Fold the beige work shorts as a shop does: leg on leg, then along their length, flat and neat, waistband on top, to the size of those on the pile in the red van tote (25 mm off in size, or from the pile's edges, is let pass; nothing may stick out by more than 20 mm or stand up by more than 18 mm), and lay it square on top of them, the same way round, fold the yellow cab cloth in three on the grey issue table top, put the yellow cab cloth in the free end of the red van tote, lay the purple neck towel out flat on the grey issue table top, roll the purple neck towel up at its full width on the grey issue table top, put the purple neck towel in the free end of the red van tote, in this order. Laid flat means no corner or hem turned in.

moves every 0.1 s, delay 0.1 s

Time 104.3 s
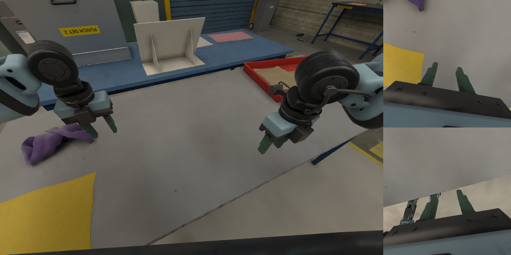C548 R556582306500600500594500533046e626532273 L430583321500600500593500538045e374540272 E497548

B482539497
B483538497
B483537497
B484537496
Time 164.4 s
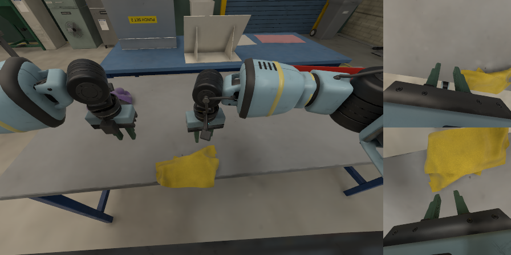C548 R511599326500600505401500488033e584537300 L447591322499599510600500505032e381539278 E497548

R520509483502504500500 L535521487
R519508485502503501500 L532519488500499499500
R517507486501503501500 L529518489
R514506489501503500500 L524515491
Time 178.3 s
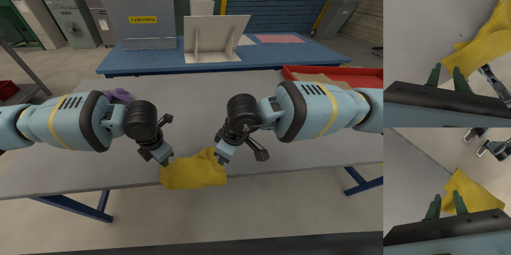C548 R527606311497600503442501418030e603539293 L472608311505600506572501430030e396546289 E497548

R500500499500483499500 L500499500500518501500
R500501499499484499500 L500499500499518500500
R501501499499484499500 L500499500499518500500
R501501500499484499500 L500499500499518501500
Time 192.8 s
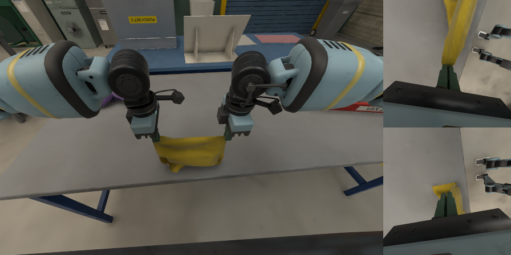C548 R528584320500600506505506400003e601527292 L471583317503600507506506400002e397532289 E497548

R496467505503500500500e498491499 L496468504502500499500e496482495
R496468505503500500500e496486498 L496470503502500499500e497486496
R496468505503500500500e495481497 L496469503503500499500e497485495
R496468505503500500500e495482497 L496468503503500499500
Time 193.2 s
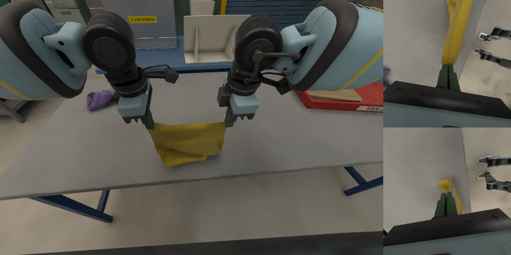C548 R527570322500600510506510401003e600520292 L469569318504599510506509401002e395524287 E497548

R496469504502500500500e496485497 L496470503503501499500
R497469504502500500500 L497471504503501499500
R497470504503500500500 L497472503502500499500
R497472503503500500500 L497473502502500499500
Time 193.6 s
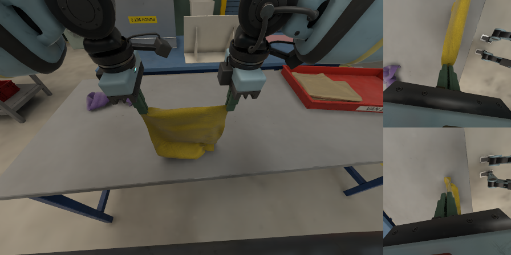C548 R525557323499599513506513401003e597513290 L467556320506599514505514401002e394519285 E497548

R497474503502500500500 L497474503503500499500
R497475503502500500500 L497476503
R497477503502500500500 L498478503502500500500
R497479502502500500500 L498480503502500500500
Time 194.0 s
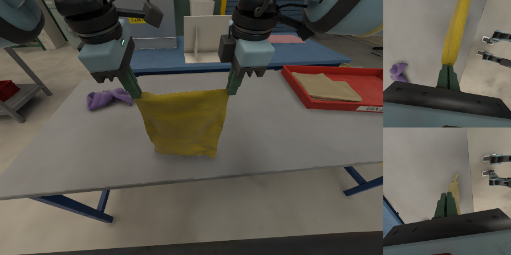C548 R524545325499599517506517402003e595508290 L466545321508598517505517402002e395514283 E497548

R498481502502500500500 L498482502502500499500
R498484501502500500500 L499484502e500491496
R498487501 L499487502501500500500
R499492501 L499493501
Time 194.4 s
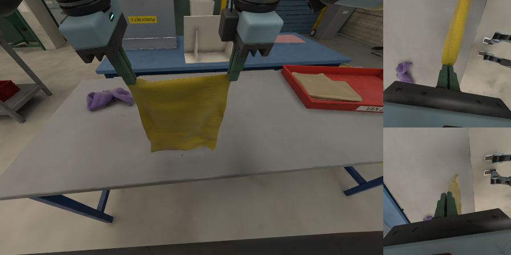C548 R523537325499598519506519402003e593505289 L465537322509598520505519402002e395511282 E497548

hold
hold
L500500500
hold
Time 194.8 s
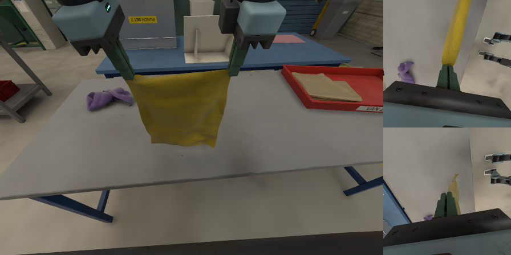C548 R522535326499598520506520402003e592504289 L465535322509598520505520402002e396510282 E497548

hold
hold
hold
hold
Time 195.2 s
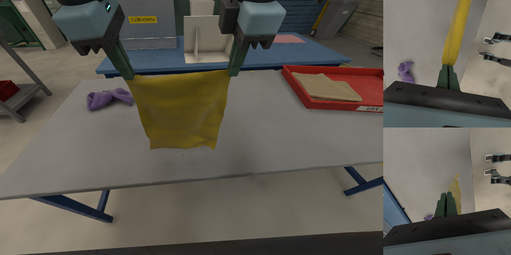C548 R522535326499598520506520402003e592504289 L465535322509598520505520402002e396510282 E497548

hold
hold
hold
hold
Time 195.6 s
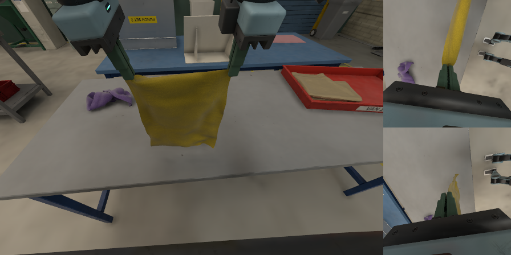C548 R522535326499598520506520402003e592504289 L465535322509598520505520402002e396510282 E497548

hold
hold
hold
hold
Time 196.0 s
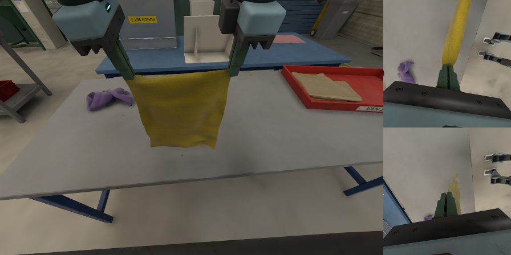C548 R522535326499598520506520402003e592504289 L465535322509598520505520402002e396510282 E497548

hold
hold
R501500494 L500500494
R501500487499500500500 L501501487499500500500
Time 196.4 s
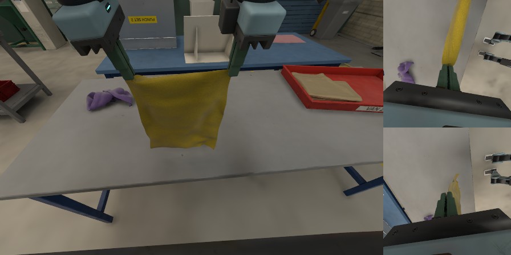C548 R522535326499598520506520402003e592504289 L465535322509598520505520402002e396510282 E497548

R501500483e506496495 L501501483498500500500
R501501482498500500500 L502501482498500501500
R502502481 L502501481498500501500
R502503480498501500500 L502502481498500501500
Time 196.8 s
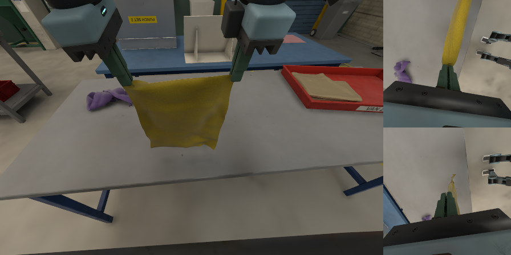C548 R523535319499598518506518402003e594503287 L465536316508598518505518402002e394509281 E497548

R502504479497500500500 L501503480497500501500
R501504480497500500500 L501504480497500501500
R501505481497500500500 L501506481497499501500e498497497
R501506482497500500500 L501507482497499501500
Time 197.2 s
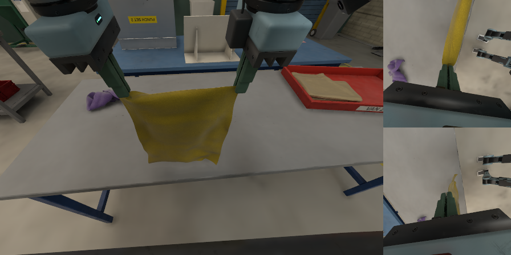C548 R523537311499599515506515401003e596503286 L466537307507599515505515401002e393509280 E497548

R502507483497500500500 L501507483496500501500
R501509485497500500500 L501509486496500501500
R501514487497500499500 L500515487497500501500
R501519489497500499500e504505501 L500521489497500500500
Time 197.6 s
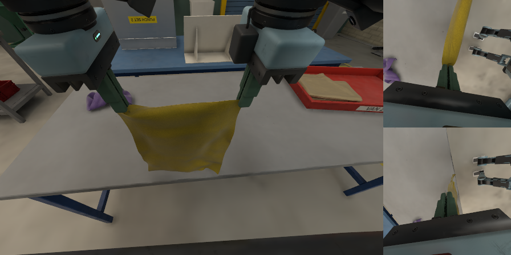C548 R524540303499599511506511401003e598504285 L466540300505599510506510401002e393509280 E497548

R501525491496500500500e505508502 L500526491497500500500
R501528493496500500500 L500528493497500500500
R500527499497500500500 L500526500496500499500
R499523505497500500500 L500523508496500499500
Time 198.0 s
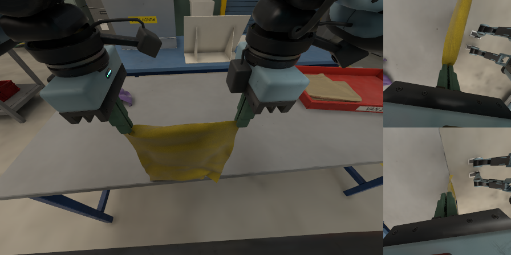C548 R524550299500600506506506400003e600507287 L466551296504600506506506400002e391514281 E497548

R499521514496500500500 L499521516497500500500
R499521521496500500500 L499521521497501500500
R498521524 L499522524498500500500e503510505
R498522523 L498523524
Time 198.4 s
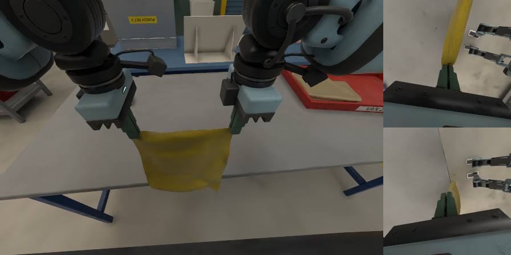C548 R524560305500600501505501400003e599514290 L466560302505600501505500400002e391521283 E497548

R498523523 L498523524
R498523524e494510506 L498524525
R498524526 L498524526
R498524526 L498525526
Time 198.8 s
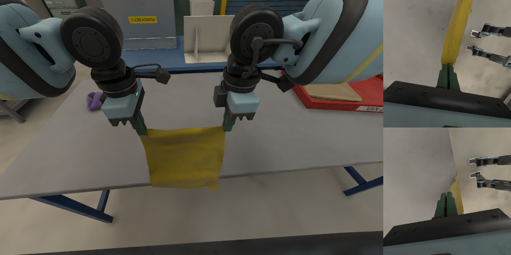C548 R523569315500600500505500400003e597519293 L465570313505600500506499400002e392526285 E497548

R499524525 L498524526
R499523525 L499524525
R498523524 L499523524
R498523524 L498523524
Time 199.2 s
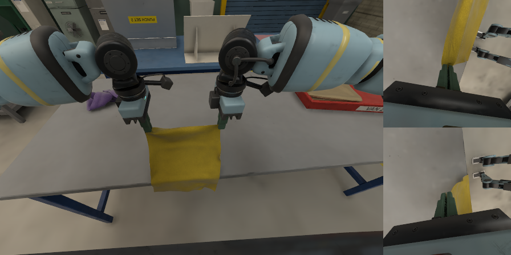C548 R523580326500600500505500400003e594525296 L465581324505600500506499400002e395532288 E497548

R498523524 L498523525
R498522523 L498523524e510509506
R498521523 L498522523e511507506
R498521523 L499520523501500500500
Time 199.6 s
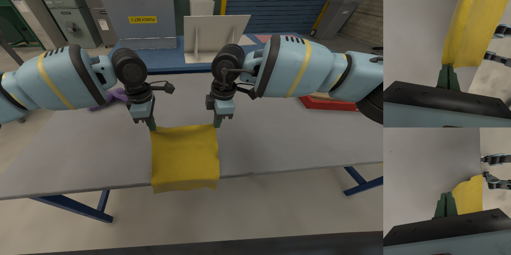C548 R522590336500600500505500400003e589531298 L464591334505600499506499400002e399537290 E497548

R499521522 L499521523
R498520522 L498521522
R498518521 L498519522
R498518521 L499518522
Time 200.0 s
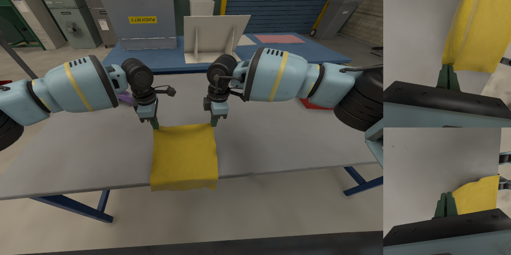C548 R521599346500600500505500400003e584537301 L463600344505600500506499400002e404542293 E497548

R499517520 L499518521
R499516519 L499517520
R499515518 L499515519
R498515517 L499514517
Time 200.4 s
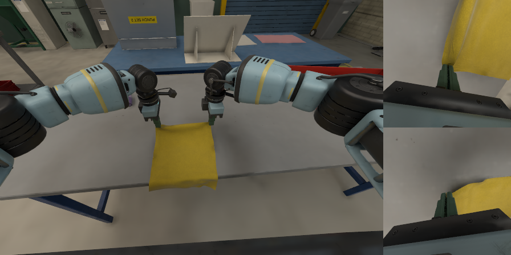C548 R521606354500600500505500400003e577541302 L463608353505600500506499400002e411546295 E497548

R499514516 L499513515501500501500
R499513515 L499511513501501502500
R499512514 L499510512500500503500
R499510513 L499508510500500503500
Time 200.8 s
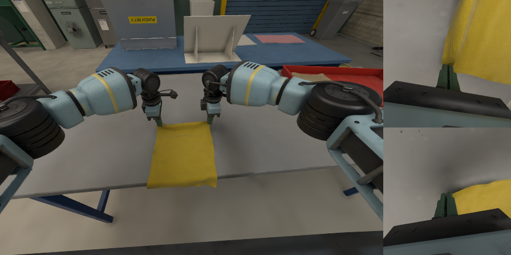C548 R521612361500600500505500400003e570546303 L463614359504600500505500400002e418549297 E497548

R499509511 L500507508
R499508509 L499506507500500502500
R499505506
L500501501
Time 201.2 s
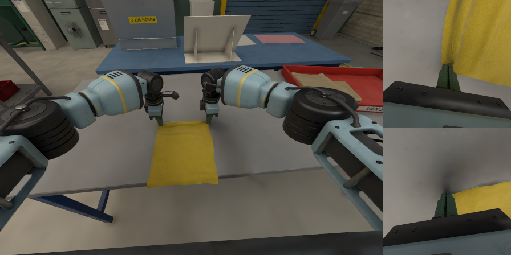C548 R520616366500600500505500400003e563549303 L462617363501600500506500400002e424551298 E497548

hold
L500500500
L500501500
R500503500 L500504500
R500505500 L500506500
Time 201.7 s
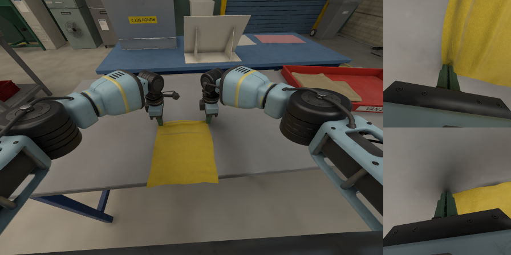C548 R520617367500600500505500400003e563549303 L462617364500600500506500400002e425551298 E497548

R500505500
hold
hold
R500501503500499500531 L500501503500500500528
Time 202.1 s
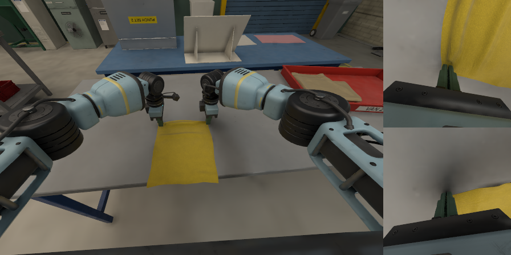C548 R520618367500600500505500400003e562550303 L462619364500600500506500400002e425552298 E497548

R500501505 L500501505
R500500506 L500501506
R500500506 L500501505
R499500507 L500501505
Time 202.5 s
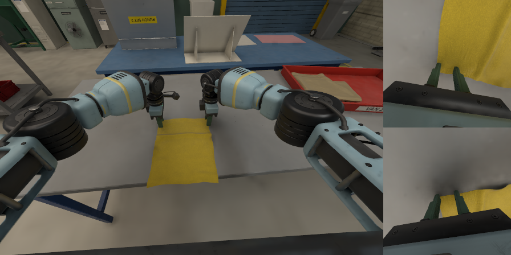C548 R520618369500600500506500400034e560550303 L462619365500600500506500400030e428552298 E497548

R499500506 L499501505
R499500504 L500501504
hold
hold
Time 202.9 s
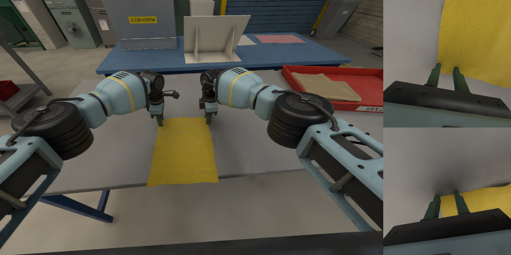C548 R520618370500600500506500400034e555551303 L462619367500600499506499400030e431552298 E497548

hold
R500493501 L500494500
R500486501 L500486500
R500480500 L499480500
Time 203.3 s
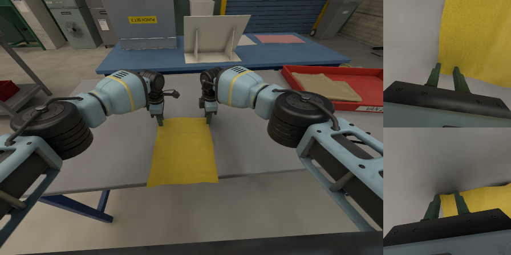C548 R520616371500600500506500400034e555550303 L462617367500600499506499400030e431552298 E497548

R500479497 L500478498e491485500
R500479492 L500479493
R500481486 L500481486
R500485483 L500485483
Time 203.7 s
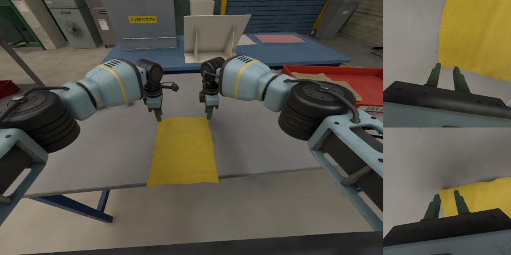C548 R520607368500600500506500400034e560545303 L462608365500600500506500400030e427546298 E497548

R499490483 L500489484
R500495490e510492500 L500495490
R500499496
hold
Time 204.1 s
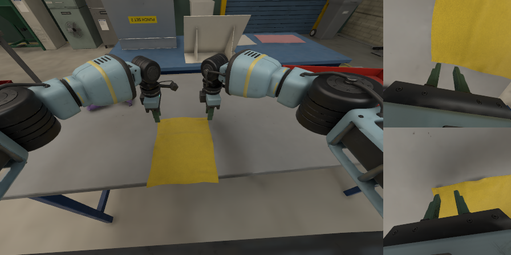C548 R520603363500600500506500400034e568541303 L462604360500600500505500400030e418543297 E497548

hold
R500499501 L500500500
L500499500
Re500502501 Le499501501
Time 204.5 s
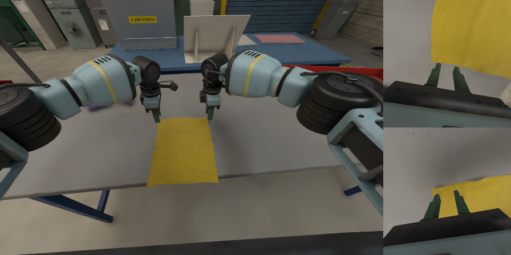C548 R519603363500600500506500400034e568541303 L462604359500600500506500400030e418543297 E497548

R500499500e502504501 L500499500e497503501
Re503506502 Le496506501
Re503506502 Le496506502
Re503508502 Le497508502
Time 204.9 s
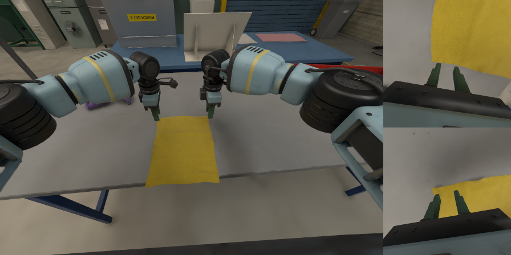C548 R520599362500600500506500400034e569538303 L462600358500600500506500400030e418540296 E497548

Re502508502 Le497508502
Re502507502 Le497508502
R500500500500501499500e502510502 Le497511502
Re502511502 Le497511502
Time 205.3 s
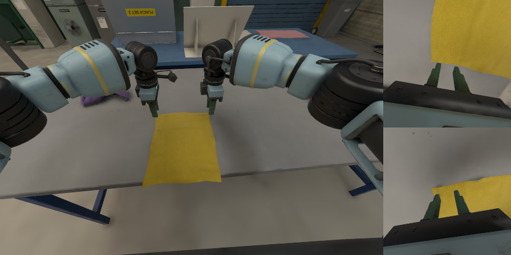C548 R520591359500600500506500400034e570533301 L462592356500600500505500400030e416536295 E497548

R500499500500500500500e502511502 Le498511502
R500500500e502509502 Le498509502
Re502508502 L500500500e499508502
Re501508502 Le499509502
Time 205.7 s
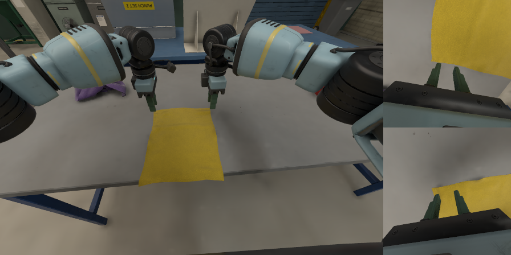C548 R520582357500600500506500400034e571529300 L462582354500600500505500400030e416532293 E497548

R500500500e501506501 L500500500e499506501
R500501500e500505501 Le499505501
Re500504501 L500501500
hold
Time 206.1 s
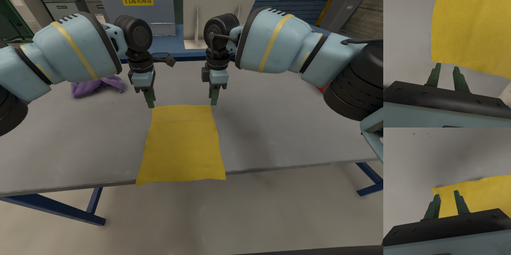C548 R520577356500600500506500400034e572526299 L463577352500600500505500400030e415529293 E497548

hold
hold
hold
hold
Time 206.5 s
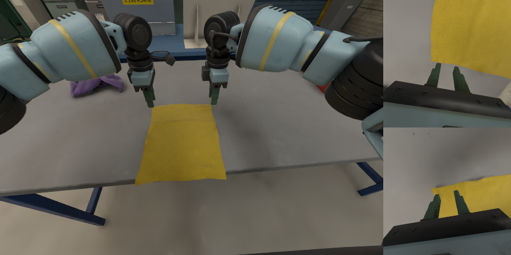C548 R520576356500600500506500400034e572526299 L463577352500600500505500400030e415529293 E497548

B499500500
B490501501
B475501503
B460501504
L500497496 B452501505
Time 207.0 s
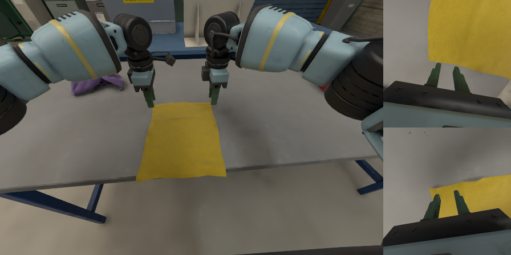C548 R520577355500600500506500400034e572526297 L463577352500600499505499400030e415529291 E497548

B452502505
B460502505
B475501503
hold
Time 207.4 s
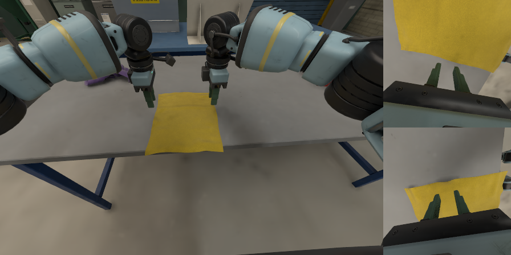C548 R520576356500600500506500400034e572526300 L463577352500600500505500400030e415530293 E497548

hold
hold
hold
hold
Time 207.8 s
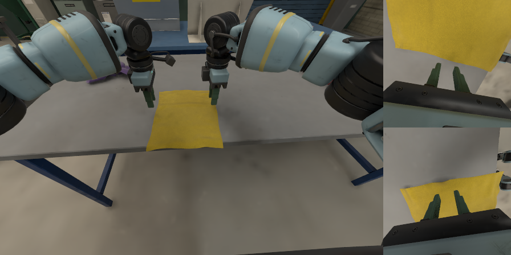C548 R520577355500600500506500400034e572526298 L462577352500600500505500400030e415529292 E497548

hold
hold
hold
hold
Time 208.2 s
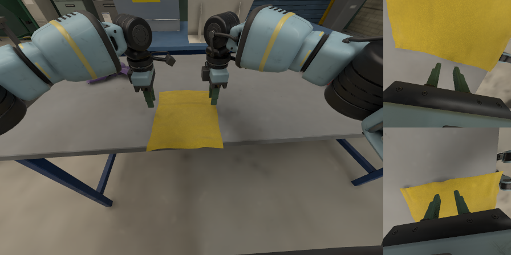C548 R520577355500600500506500400034e572526299 L463577352500600500505500400030e415529292 E497548

R501502507500500500512 L503502508500500500516
R503506515 L506504516
R504511519500501500500 L509509521500501500500
R504514520 L509512522
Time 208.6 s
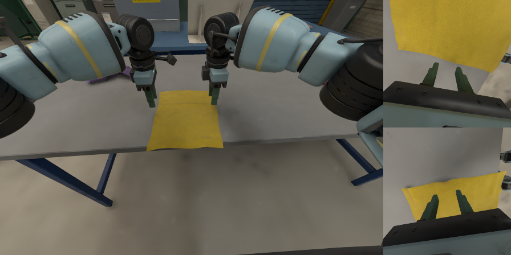C548 R520578359500600500506500400046e570527299 L464578355500600500505500400046e419530294 E497548

R503517517500501500500 L508515519501501501500
R503518514 L506517516501501501500
R502518509 L503519511
R501516506 L502517507
